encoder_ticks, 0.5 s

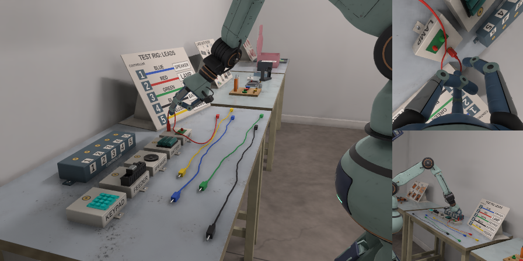R joints 31 39 104 89 32 -126, 561 -207 96, 61 20 -77, 74 20 64, 29, tips 0 28 103, 17 9 146, -17 9 147. Torso joints 284. Base. Camera 191 722 378, 29 -90 -33, -95 -31 0
2398,2494,3231,3062,2414,617,29,0,28,103,17,9,146,-17,9,147,284,0,0,2048

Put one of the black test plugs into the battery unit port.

2377,2377,3294,2838,2481,1157,28,0,28,102,17,10,146,-17,9,147,284,0,0,2048
